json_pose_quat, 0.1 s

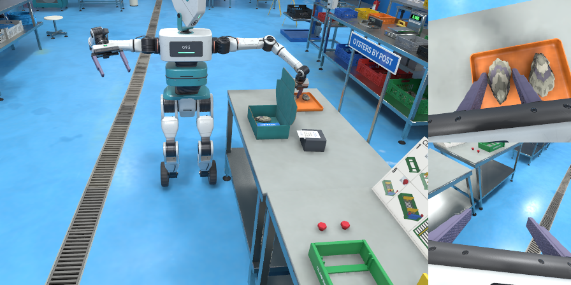R 515 -371 379, 71 40 -58, 49 -87 0, 128. L 74 755 24, -47 1 -88, 3 100 0, 57. Base. Camera 2205 -39 972, -85 9 -52, 10 100 2
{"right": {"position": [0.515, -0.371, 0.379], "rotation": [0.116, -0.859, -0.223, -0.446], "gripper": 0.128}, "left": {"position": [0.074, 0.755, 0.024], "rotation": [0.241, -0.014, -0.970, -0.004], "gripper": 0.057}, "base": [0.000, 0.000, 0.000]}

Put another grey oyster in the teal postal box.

{"left": {"gripper": 0.042}}
